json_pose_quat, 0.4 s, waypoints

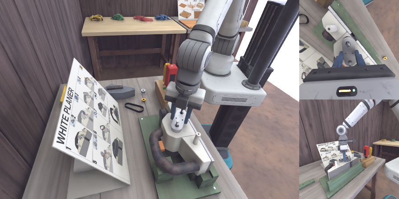R 336 464 147, 0 0 -100, -93 36 0, 37. Base. Camera 444 856 537, 0 -78 -63, -100 -3 4
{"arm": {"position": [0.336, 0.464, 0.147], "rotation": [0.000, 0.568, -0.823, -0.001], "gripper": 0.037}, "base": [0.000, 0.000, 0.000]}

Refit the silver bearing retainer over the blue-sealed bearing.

{"arm": {"position": [0.336, 0.464, 0.145], "rotation": [0.001, 0.568, -0.823, -0.001], "gripper": 0.048}}
